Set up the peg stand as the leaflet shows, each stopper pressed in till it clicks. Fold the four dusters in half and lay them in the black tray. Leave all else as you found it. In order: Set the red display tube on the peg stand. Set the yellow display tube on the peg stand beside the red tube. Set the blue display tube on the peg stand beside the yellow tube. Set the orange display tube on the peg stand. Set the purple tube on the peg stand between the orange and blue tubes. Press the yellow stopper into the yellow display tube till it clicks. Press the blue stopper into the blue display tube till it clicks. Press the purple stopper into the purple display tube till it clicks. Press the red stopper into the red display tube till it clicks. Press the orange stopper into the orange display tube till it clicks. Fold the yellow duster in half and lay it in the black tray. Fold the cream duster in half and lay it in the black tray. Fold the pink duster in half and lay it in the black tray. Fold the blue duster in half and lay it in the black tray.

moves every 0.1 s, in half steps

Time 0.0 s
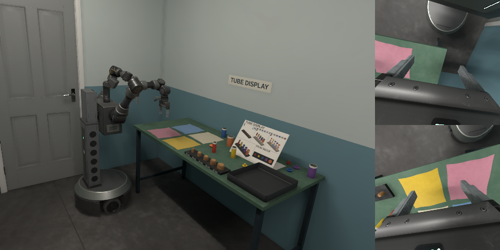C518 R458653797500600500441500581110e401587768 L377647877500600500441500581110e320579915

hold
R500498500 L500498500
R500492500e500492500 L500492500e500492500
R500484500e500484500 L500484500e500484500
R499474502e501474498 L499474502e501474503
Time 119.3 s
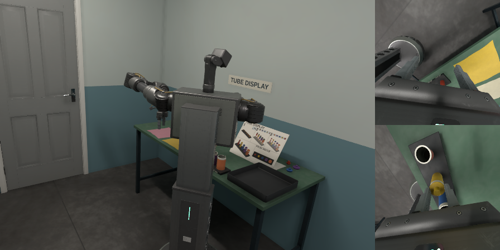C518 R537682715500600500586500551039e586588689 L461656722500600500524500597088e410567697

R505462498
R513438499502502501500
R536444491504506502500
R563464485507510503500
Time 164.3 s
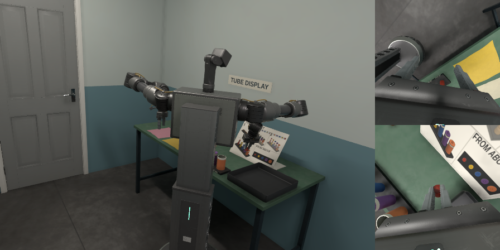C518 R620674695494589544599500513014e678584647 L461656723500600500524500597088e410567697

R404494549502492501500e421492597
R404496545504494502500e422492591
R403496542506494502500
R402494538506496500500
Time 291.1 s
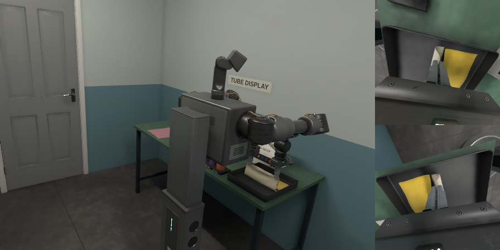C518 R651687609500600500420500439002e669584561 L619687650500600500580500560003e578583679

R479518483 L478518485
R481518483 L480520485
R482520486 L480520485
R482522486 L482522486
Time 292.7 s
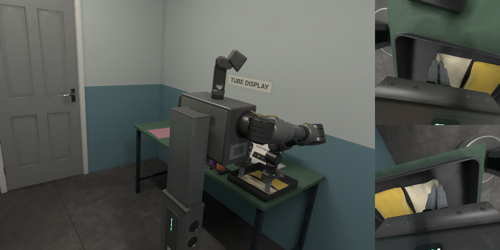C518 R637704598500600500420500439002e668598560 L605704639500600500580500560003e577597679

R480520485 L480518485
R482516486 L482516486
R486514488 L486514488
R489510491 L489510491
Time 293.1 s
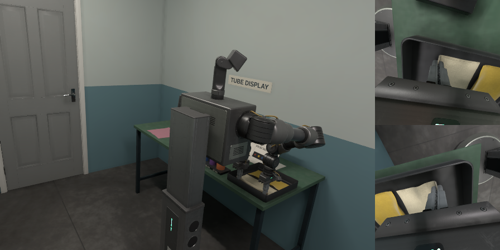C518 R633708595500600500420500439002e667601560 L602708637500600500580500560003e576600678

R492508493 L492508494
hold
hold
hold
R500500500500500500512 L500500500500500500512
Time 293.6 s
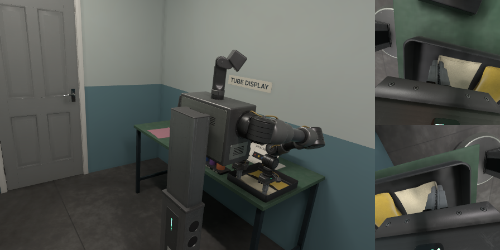C518 R633708595500600500420500439002e667602560 L601708636500600500580500560003e576601678

hold
hold
hold
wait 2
R498498499 L498500499
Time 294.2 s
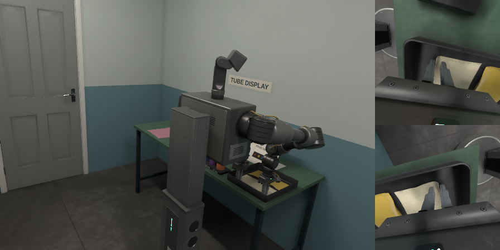C518 R633708595500600500420500439014e667602560 L601708636500600500580500560015e576601678

R492498494 L492500493
R485498489 L486498488
R480498485 L481496483
R482496486 L480494485
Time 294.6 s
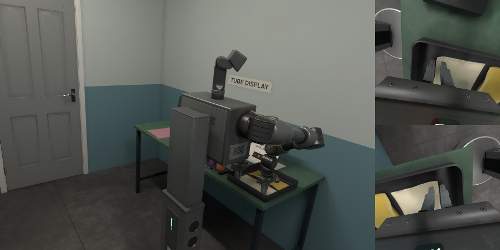C518 R630708593500600500421500439014e667603560 L598708634500600500580500560015e576602678

R485488489499500502500 L485488489e505488498
R492480493 L492480494
R497470497e506472502 L497472497
R499464497 L498464499
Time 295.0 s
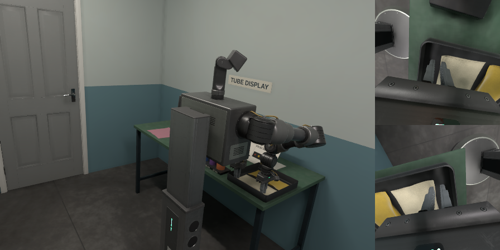C518 R628704591500600500420500439014e668600559 L596704633500600500580500560015e577599678

R498452499 L500452500
R499442502 L500442500
R503436503 L502436501
R505436504 L503436503
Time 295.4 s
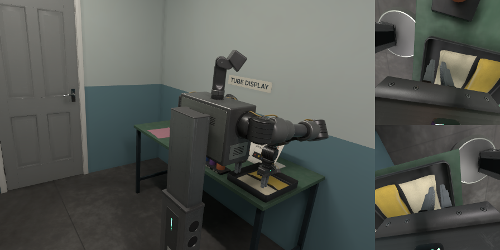C518 R629692592500600500420500439014e669592560 L596693633500600500580500560015e577591680

R510438508 L507438509
R511442515e501446503 L511442515
R517446522 L517444522
R519446527 L520446525500498500500e491446507
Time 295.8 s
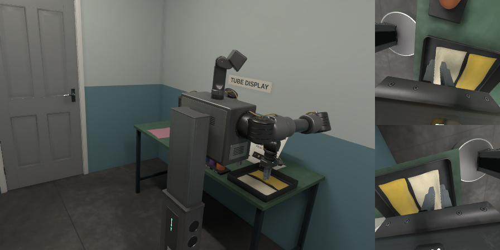C518 R631682594500600500420500439014e670582559 L598682636500600500580500560015e575581682

R524446531500498500500 L525448530
R526450532 L525450530
R523456529 L522456526
R518464525 L519462523
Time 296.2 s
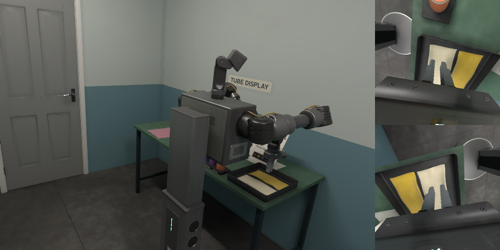C518 R636671601500600500421500439014e669574559 L603672642500600500579500561015e573572684

R515472517 L514472519
R512480513 L510480513
R506488507 L506488507
hold
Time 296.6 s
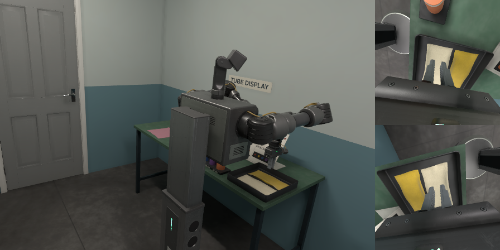C518 R638668603500600500421500439014e669570559 L605668644500600500579500561015e571568685

hold
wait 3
B500500499
B500500494
B500500487
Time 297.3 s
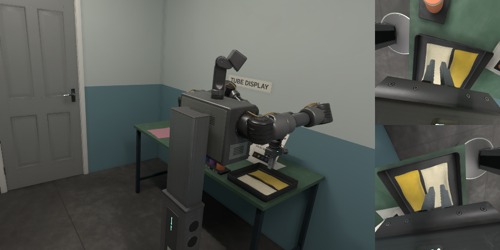C518 R638668602500600500420500439014e669570559 L606668644500600500580500560015e572568684

B500500479
B500500473
R502500496 B500500466
L501500498 B500500460
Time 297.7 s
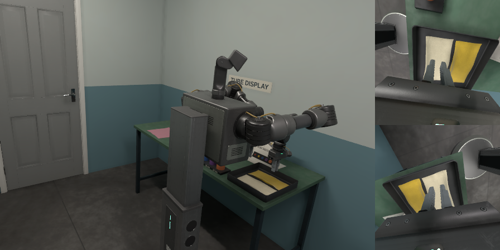C518 R642668593500600500416500446014e669570549 L613668637500600500584500554015e581568681

L501500498 B500500453
B500500448
B500500442
R501500498 B500500437
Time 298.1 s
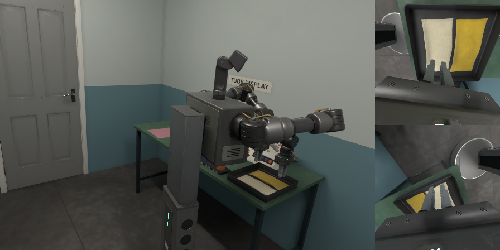C518 R646668576500600500408500460014e667570529 L625668623500600500592500540015e599568673

B500500431
B500500429
B500500423
L499500497 B500500419
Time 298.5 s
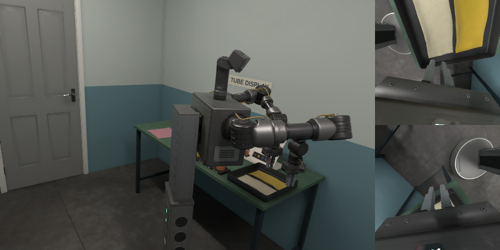C518 R648668554500600500403500477014e658570501 L636668605500600500597500522015e622568656

R499498497 B500500418
B500500416
L500498500 B500500414
B500500413
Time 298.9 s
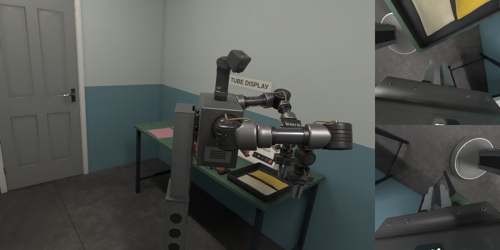C518 R644668523500600500400500505014e642570472 L646668575500600500600500495015e644568631

B500500411
B500500410
B500500412
B500500413
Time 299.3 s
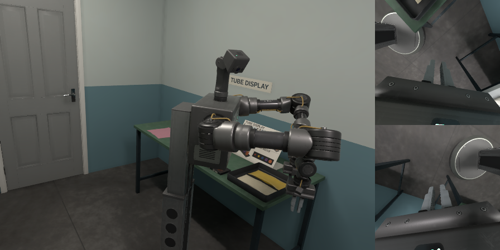C518 R632668495500600500405500530014e617570447 L648668545500600500595500470015e660568600

B500500414
R499500502 B500500415
B500500417
B500500421
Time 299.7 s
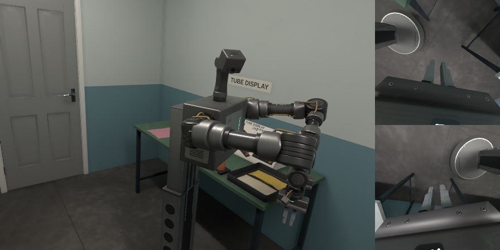C518 R617668476500600500413500550014e589570430 L643668521500600500587500450015e667568568

B500500426
L499500502 B500500430
B500500434
B500500439
